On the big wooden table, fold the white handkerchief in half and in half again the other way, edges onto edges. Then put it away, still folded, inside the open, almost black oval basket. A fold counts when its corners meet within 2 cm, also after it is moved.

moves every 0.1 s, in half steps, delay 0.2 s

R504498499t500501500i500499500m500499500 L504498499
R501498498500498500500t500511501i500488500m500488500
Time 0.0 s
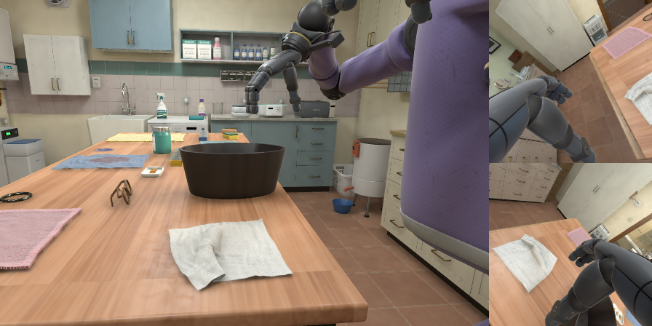C513 R515508408501600500408501461083t517489604i526592607m507592607e566493480 L531481328501600499592500539082t517511604i526408607m507408607e579440265

R500502494500494500500
R494506487500490500500t500515501i500489500m500489500
R490512482500484500500t500511500i500489500m500489500
R486516473501476502500t500506501i500497500m500498500
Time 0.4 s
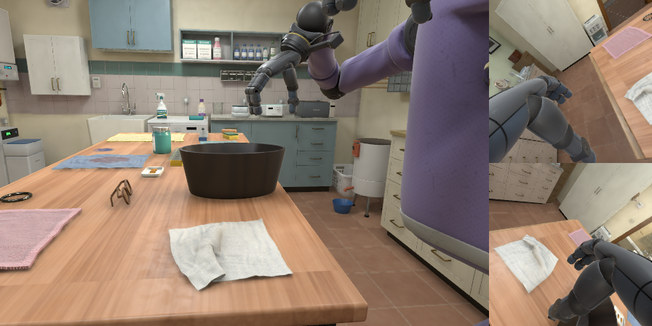C513 R515509407502600500409501458067t517499605i526581607m507581607e566492480 L531481328501600499592500539082t517511604i526408607m507408607e579440265

R481522466501468502500t501515499i500489499m500494499
R479524467500468500500t500504500i500497500m500498500
R481520472498472501500t500513498i500489498m500494499e477452499
R485516477499476502500t499495500i500499500m500499500e480470496
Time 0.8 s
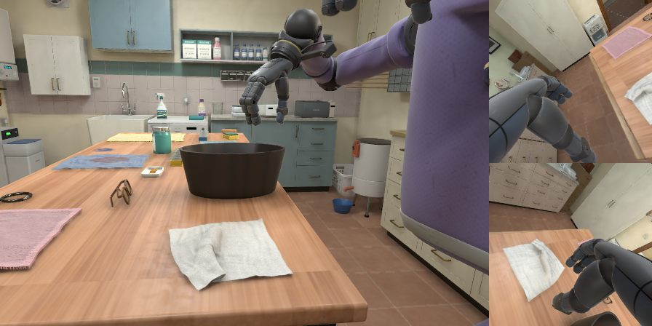C513 R512512402501600500417501444050t517510606i526575607m507575607e563486480 L531481328501600499592500539082t517511604i526408607m507408607e578440265

R485518477501476502500t500494500i500501500m500501500e477510486
R481524472500472500500e470556469
R479528465500466500500
R476530461500464500500
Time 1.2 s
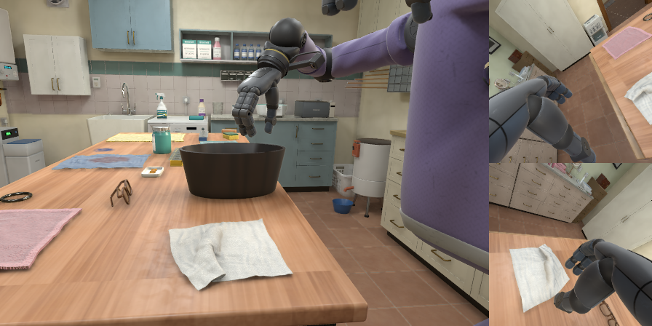C513 R507518395501600500432501427044t517511606i526571606m507571606e558481479 L531481328501600499592500539082t517511604i526408607m507408607e578440265

R476528461500462500500
R478528461500462500500
R478530463501464502500
R476530463501464502500
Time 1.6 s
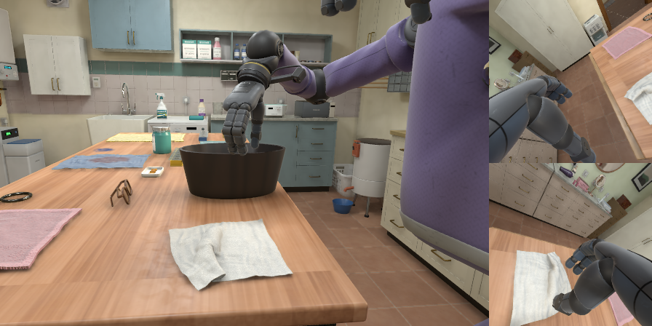C513 R501525387501600500455501411047t517509605i526572606m507572606e551496469 L531481328501600499592500539082t517511604i526408607m507408607e578440265

R474528464501464502500
R476528461500464500500
R476530461500464500500
R476528463501464502500
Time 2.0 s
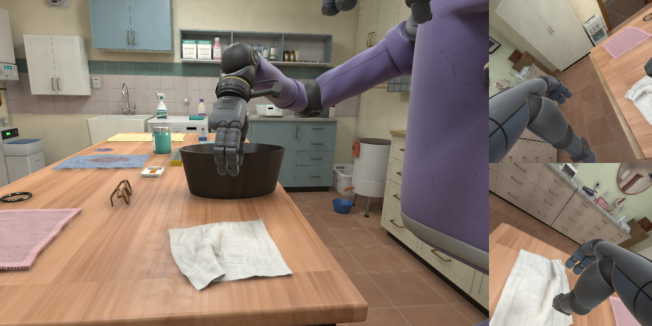C513 R495531379501600500481501402047t517509605i526572606m507572606e544504458 L531481328501600499592500539082t517511604i526408607m507408607e579440265

R476528463501464502500
R478530463501464502500
R476536461498468501500
R472548456498478501500
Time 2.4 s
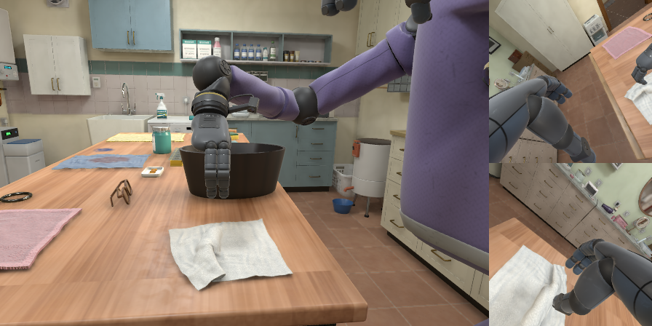C513 R489538371500600500508500400047t517509605i526572606m507572606e537508445 L531481328501600499592500539082t517511604i526408607m507408607e578440265

R472556456501488502500
R476554463
R484542474
R493528485
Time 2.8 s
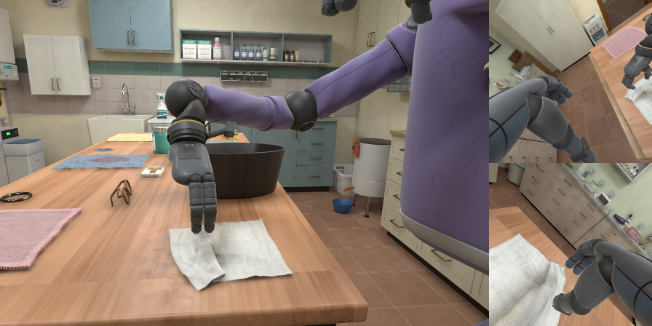C513 R483549361500600500523500403047t517509605i526572606m507572606e532510430 L531481328501600499592500539082t517511604i526408607m507408607e578440265

R498514492
R501506498
hold
hold
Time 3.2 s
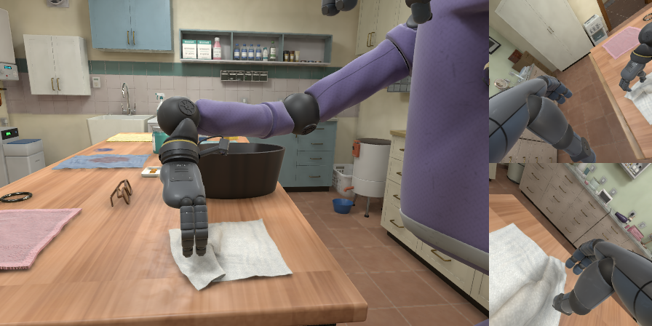C513 R481555358500600500523500403047t517509605i526572606m507572606e531511424 L531481328501600499592500539082t517511604i526408607m507408607e578440265

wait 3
R504494499
R506492498
hold
hold
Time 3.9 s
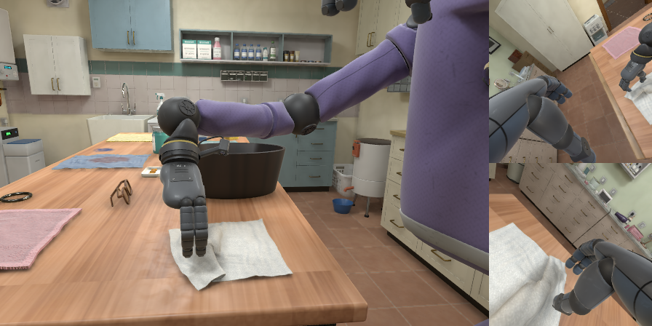C513 R481555359500600500522500403047t517509605i526572606m507572606e532512424 L531481328501600499592500539082t517511604i526408607m507408607e578440265

hold
R502502499
R499510498
R499520498
R497526497
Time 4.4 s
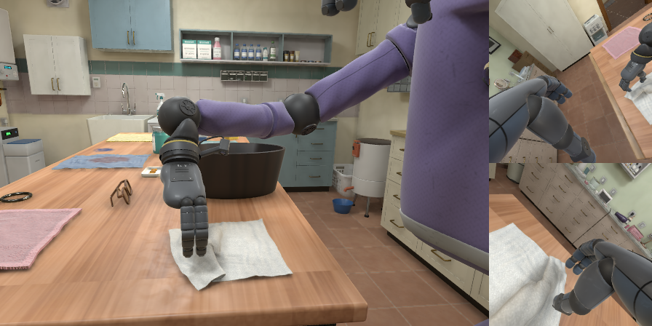C513 R481556359500600500522500403047t517509605i526572606m507572606e532512424 L531481328501600499592500539082t517511604i526408607m507408607e578440265

R499524498
R499518498
R500510500502500499500
R502504499
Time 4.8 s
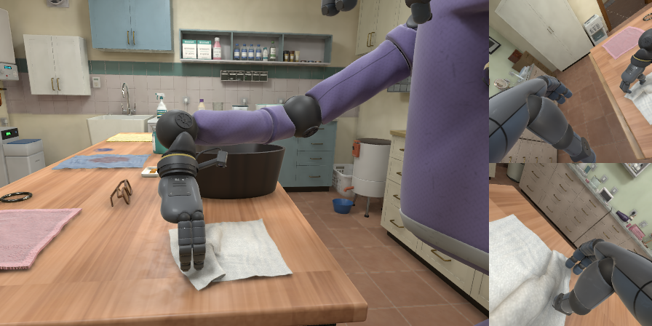C513 R480561358500600500523500403047t517509605i526572606m507572606e532513422 L531481328501600499592500539082t517511604i526408607m507408607e578440265

R504502499500500500500
R504502499
R504500499
R504500499
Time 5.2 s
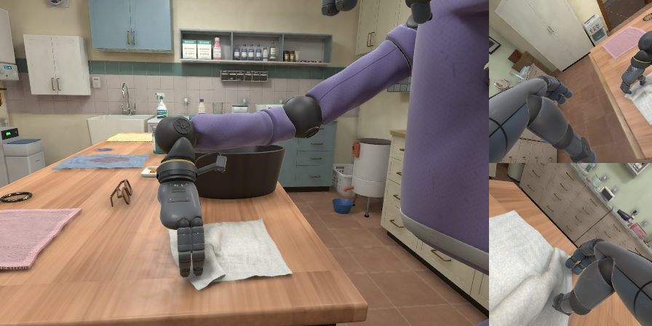C513 R480563358500600500523500403047t517509605i526572606m507572606e532513421 L531481328501600499592500539082t517511604i526408607m507408607e578440265

R502502499
R502502499
hold
R504498499
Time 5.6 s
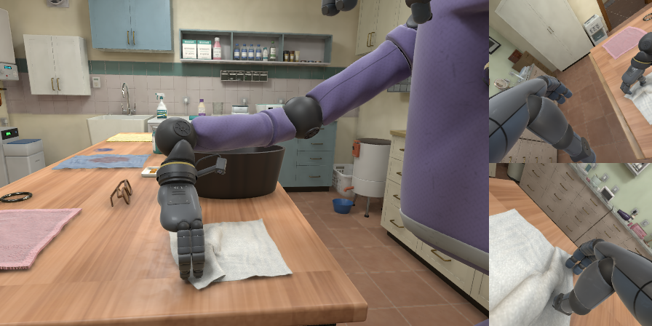C513 R480564358500600500522500403047t517509605i526572606m507572606e532513420 L531481328501600499592500539082t517511604i526408607m507408607e578440265

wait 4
R502500499
R502502499
R504502501
hold
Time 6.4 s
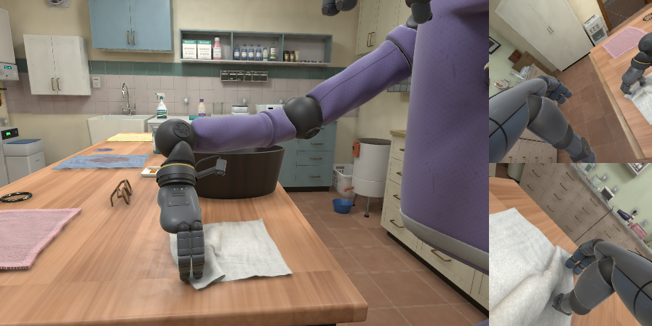C513 R480564358500600500523500403047t517509605i526571606m507571606e532513420 L531481328501600499592500539082t517511604i526408607m507408607e578440265

hold
hold
R500502500
R494502502500506500500
R484502503500514500500i500500501
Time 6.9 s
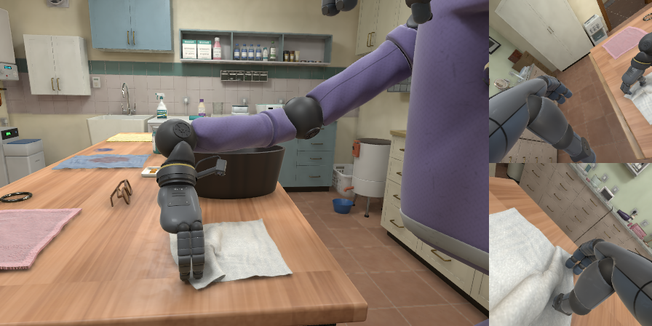C513 R480564358500600500523500403047t517509605i526571606m507571606e532513420 L531481328501600499592500539082t517511604i526408607m507408607e578440265

R470502505502522501500t499500500
R462502505502528501500
R461502508500530500500
R464502507500528500500
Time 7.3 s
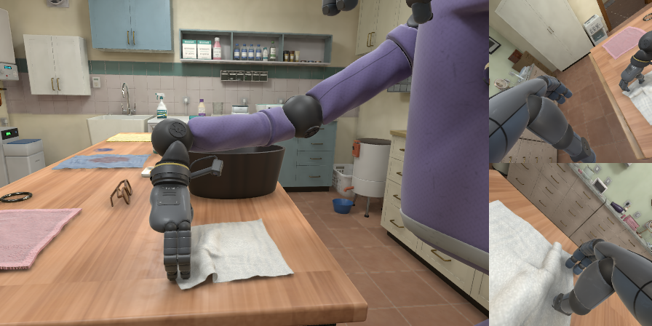C513 R475564358500600500511500401048t517509605i526572606m507572606e531512419 L531481328501600499592500539082t517511604i526408607m507408607e578440265

R472502504502522501500
R484502503502514501500
R495502504
hold
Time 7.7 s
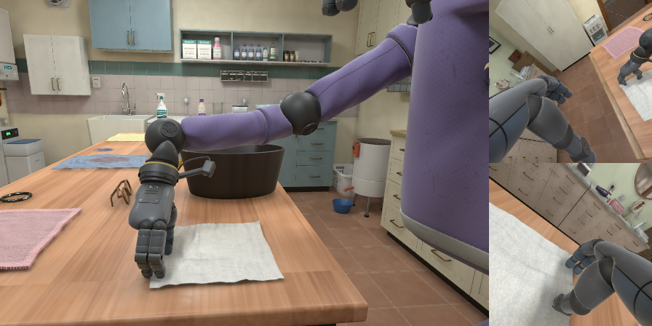C513 R468564359500600500493500400047t517509605i526572607m507572607e530511416 L531481328501600499592500539082t517511604i526408607m507408607e578440265

hold
R502492501
R503484503
R507466508
R513452517500504500500
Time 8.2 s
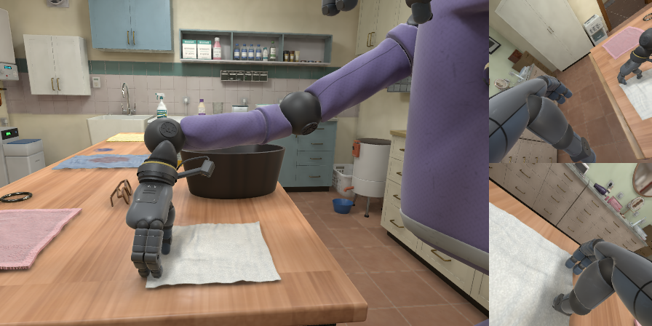C513 R467564359500600500492500400048t517509605i526572607m507572607e530511416 L531481328501600499592500539082t517511604i526408607m507408607e578440265

R523446533500512500500
R531448547501522502500
R538454555501530502500
R541456559498534501500
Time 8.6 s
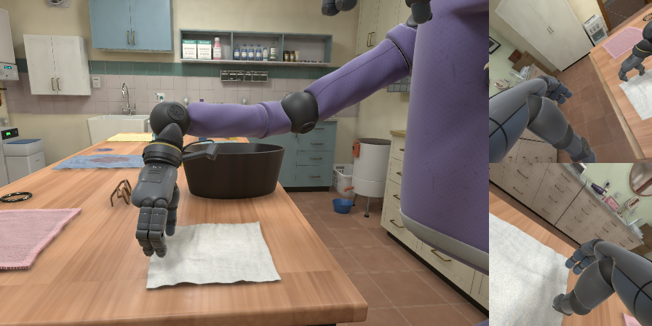C513 R468557362500600500490500401048t517509605i526572607m507572607e531511425 L531481328501600499592500539082t517511604i526408607m507408607e578440265

R541456559498536501500
R540456557500536500500
R540458555500534500500
R538458557500534500500
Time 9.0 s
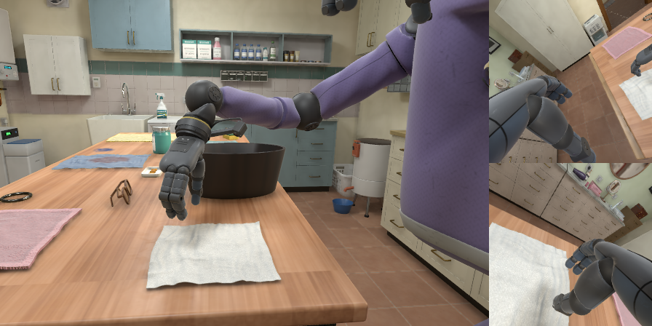C513 R477547376499600501464500407048t517509605i526572607m507572607e540511445 L531481328501600499592500539082t517511604i526408607m507408607e578440265

R538458557500534500500
R537460553498534501500
R532466544498528499500
R526472536499522498500
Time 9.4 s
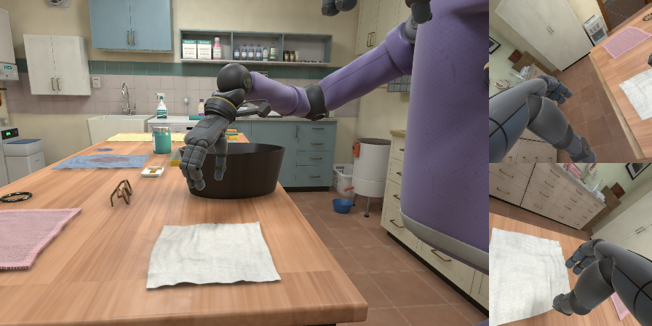C513 R485539389499600501441500419048t517509605i526572607m507572607e548505461 L531481328501600499592500539082t517511604i526408607m507408607e578440265

R518480524500514500500
R512486513500508500500
hold
hold
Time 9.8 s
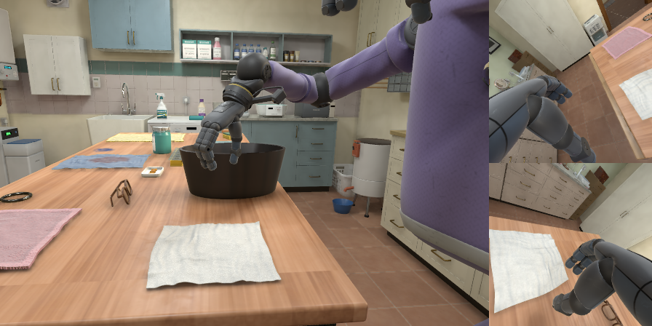C513 R489533397500600500428500430048t517509605i526572607m507572607e554497471 L531481328501600499592500539082t517511604i526408607m507408607e578440265

hold
R501498496500504500500
R497502490500508500500
R488506483500512500500
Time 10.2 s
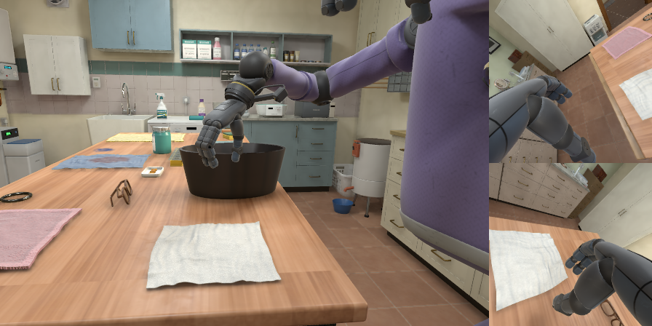C513 R490533398500600500427500432048t517509605i526572607m507572607e554497471 L531481328501600499592500539082t517511604i526408607m507408607e578440265

R482512474500518500500
R475516466501524502500
R471520459501530502500
R467520454500532500500
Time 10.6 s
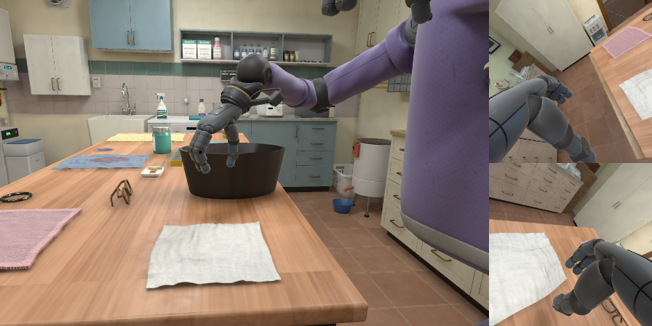C513 R487534394500600500421500439048t517509605i526572607m507572607e552502467 L531481328501600499592500539082t517511604i526408607m507408607e578440265

R465522452500534500500
R465524452500534500500
R465524452500534500500
R465528454501534502500
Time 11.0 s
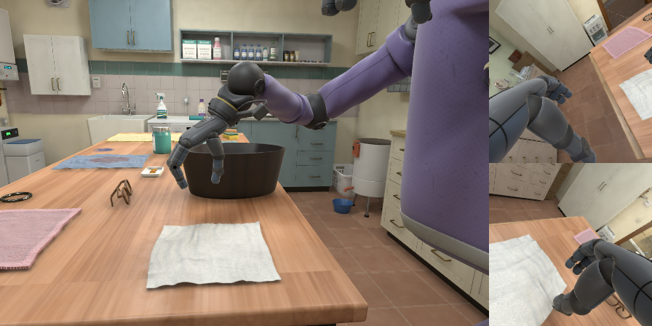C513 R479540384500600500408500462048t517509605i526572607m507572607e546512453 L531481328501600499592500539082t517511604i526408607m507408607e578440265

R468534456501532502500
R470548457500522500500
R471558461
R481558472
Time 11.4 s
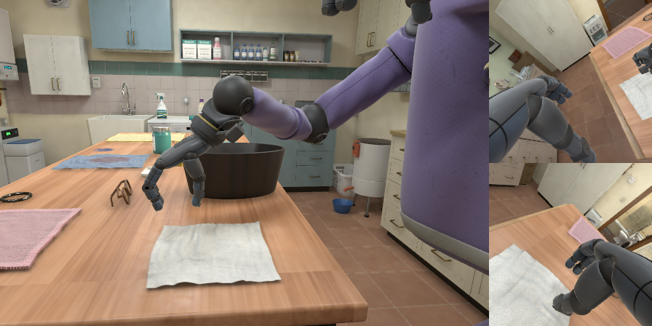C513 R471547374500600500401500485048t517509605i526572607m507572607e541518437 L531481328501600499592500539082t517511604i526408607m507408607e578440265

R488548483
R495534491
R499520496
R501506498
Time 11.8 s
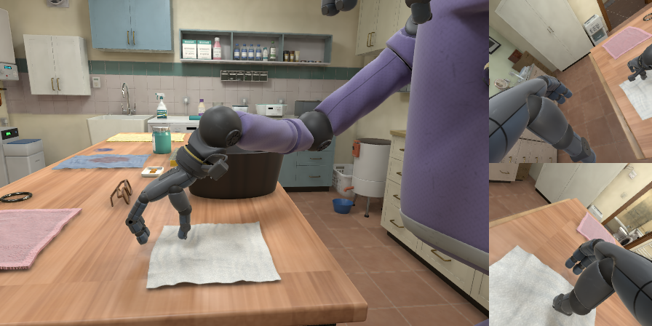C513 R467559368501600501401501487048t517509605i526572607m507572607e541522428 L531481328501600499592500539082t517511604i526408607m507408607e578440265

hold
hold
hold
R498496499
R491498499
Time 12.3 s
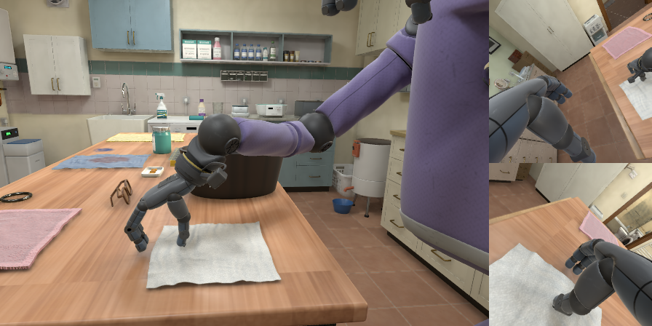C513 R466562368500600500401500487048t517509605i526572607m507572607e541522427 L531481328501600499592500539082t517511604i526408607m507408607e578440265

R486498496499500502500
R489496497
R496496499
hold
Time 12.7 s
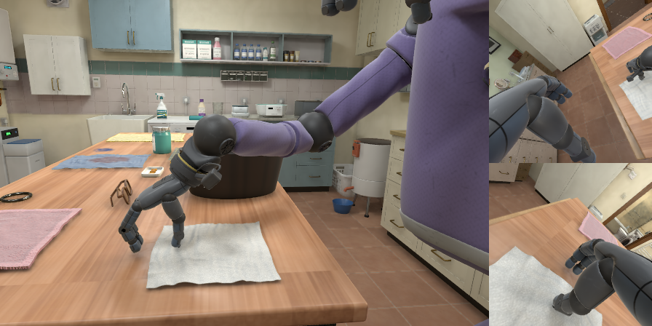C513 R463562367499600500401499487048t517509605i526572607m507572607e540522426 L531481328501600499592500539082t517511604i526408607m507408607e578440265

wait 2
R502500499
R502506499499500498500
R502508499
R502506499
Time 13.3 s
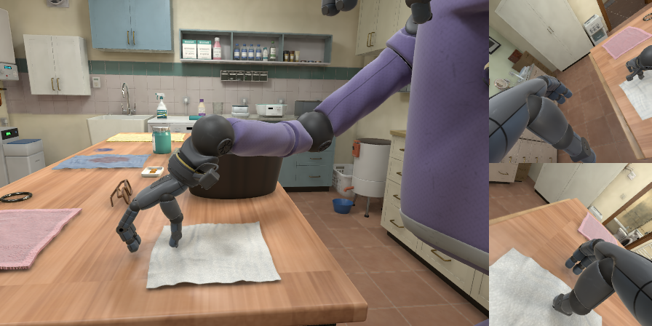C513 R463562367499600500401499487048t517509605i526572607m507572607e540522425 L531481328501600499592500539082t517511604i526408607m507408607e578440265

R504504499
R504504499
R502504499
R502504499
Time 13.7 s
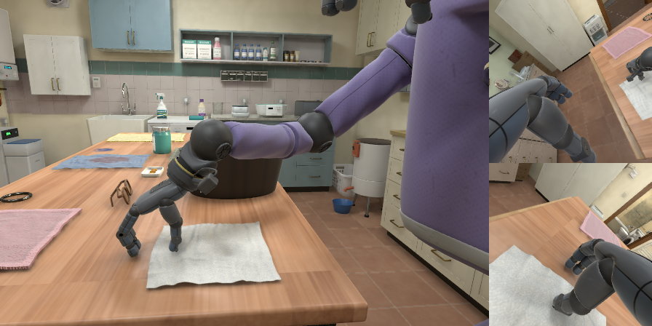C513 R463564367500600500401500487048t517509605i526572607m507572607e540522425 L531481328501600499592500539082t517511604i526408607m507408607e578440265

R504502499
R504504499
hold
hold
Rt500506500i500495500m500495500
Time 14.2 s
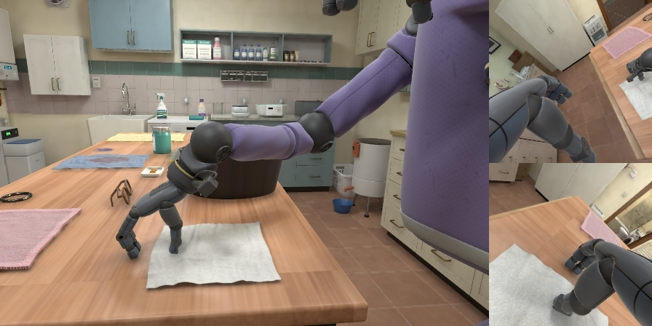C513 R463565367500600500401500487048t516508605i526571607m507571607e540522424 L531481328501600499592500539082t517511604i526408607m507408607e578440265

hold
Ri500495500m500495500
Rt501505500i500495500m500495500
Ri500495500m500495500
Rt501505500i500495500m500495500
R504504501i500495500m500495500
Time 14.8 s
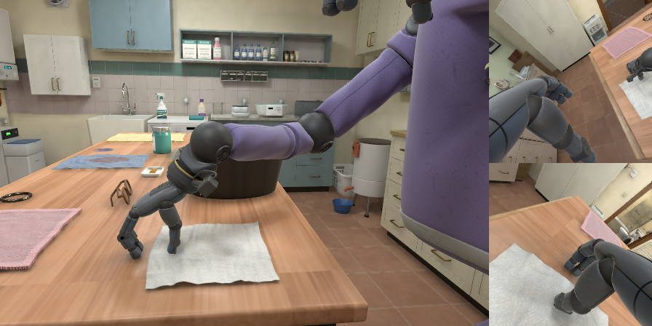C513 R463565367500600499401500487040t516511605i526567607m507567607e540522424 L531481328501600499592500539082t517511604i526408607m507408607e578440265

Rt500505500i500495500m500495500
Rt500505500i500494500m500494500
Rt500499500i500495500m500495500
Rt500499500i500494500m500494500
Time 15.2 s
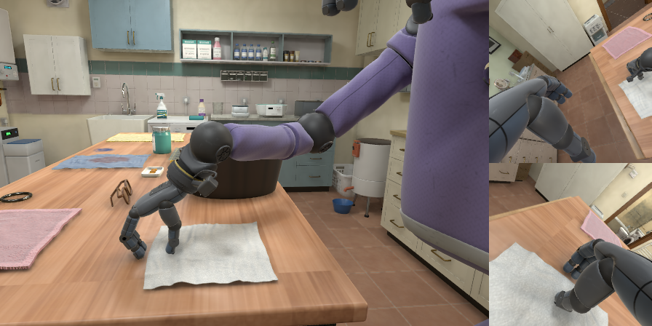C513 R463565367500600499401500487031t516514606i526561607m507561607e540522424 L531481328501600499592500539082t517511604i526408607m507408607e578440265

Ri500494500m500494500
Ri500494500m500494500
Ri500494500m500494500
Ri500494500m500494500
